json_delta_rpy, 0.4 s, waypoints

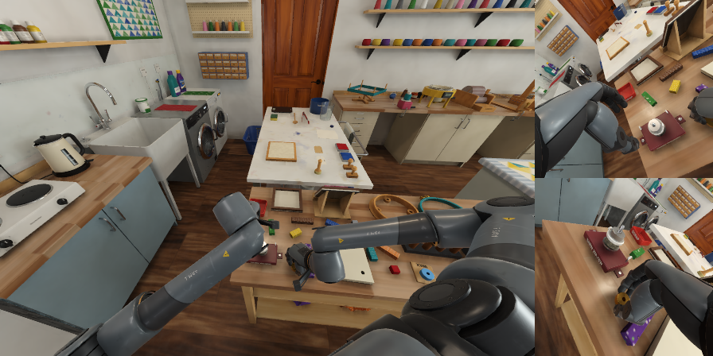R 371 -242 28, -1 0 -100, 100 3 -1, 22, tips 17 28 123, 25 66 124, 6 67 124, -14 42 56. L 475 -124 198, -1 0 -100, -90 44 1, 62, tips 17 -8 124, 27 -86 125, 6 -86 125, -13 -40 66. Base. Camera 130 -33 690, 72 -30 -63, -38 -92 0

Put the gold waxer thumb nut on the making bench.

{"right": {"position": {"x": -0.2, "y": -1.6, "z": -12.0}, "rotation": {"roll": -0.1, "pitch": -0.5, "yaw": -0.7}, "grip": 0.24, "thumb": {"thumb_x": 0.1, "thumb_y": -0.8, "thumb_z": -0.1}, "index": {"index_x": 0.0, "index_y": 1.1, "index_z": 0.1}, "middle": {"middle_x": 0.0, "middle_y": 1.0, "middle_z": 0.0}, "ring": {"ring_x": 0.1, "ring_y": 0.0, "ring_z": -0.1}}, "left": {"position": {"x": -1.8, "y": -27.0, "z": -60.8}, "rotation": {"roll": -0.4, "pitch": 0.0, "yaw": -7.9}, "thumb": {"thumb_x": 0.1, "thumb_y": 0.3, "thumb_z": 0.0}, "index": {"index_x": 0.2, "index_y": 0.6, "index_z": 0.0}, "middle": {"middle_x": 0.0, "middle_y": -0.3, "middle_z": 0.0}, "ring": {"ring_x": 0.1, "ring_y": 0.0, "ring_z": 0.3}}}
